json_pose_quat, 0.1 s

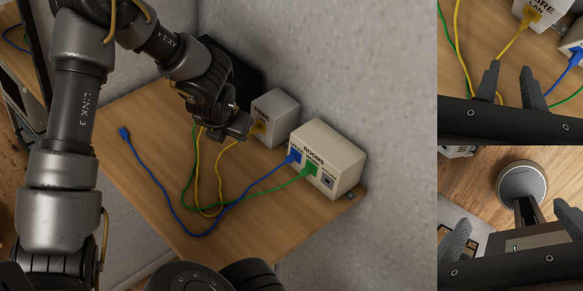R 313 51 364, 0 0 -100, 0 -100 0, 110. L 333 701 114, 23 43 -87, 89 -46 0, 28. Camera 275 -159 1002, 2 68 -73, 100 -2 2
{"right": {"position": [0.313, 0.051, 0.364], "rotation": [0.001, 1.000, 0.000, -0.001], "gripper": 0.110}, "left": {"position": [0.333, 0.701, 0.114], "rotation": [0.128, -0.828, -0.502, -0.215], "gripper": 0.028}}

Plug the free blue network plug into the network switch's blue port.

{"right": {"rotation": [0.000, 1.000, 0.000, 0.000]}, "left": {"position": [0.263, 0.721, 0.114], "rotation": [0.161, -0.750, -0.612, -0.196]}}
